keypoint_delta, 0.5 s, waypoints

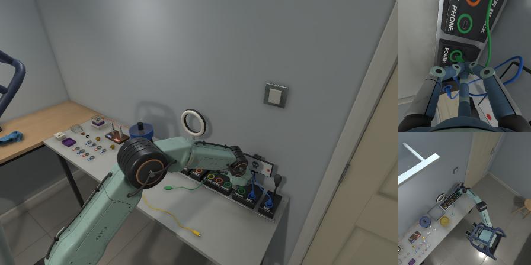R 186 721 698, 26 88 40, 67 -46 59, 0, tips 0 -8 146, 6 1 148, -6 2 148. Base. Camera 818, 0 54 84, 100 1 0

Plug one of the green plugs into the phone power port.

R500502500494505495506497505t500512493i480491487m519490487 B500500500
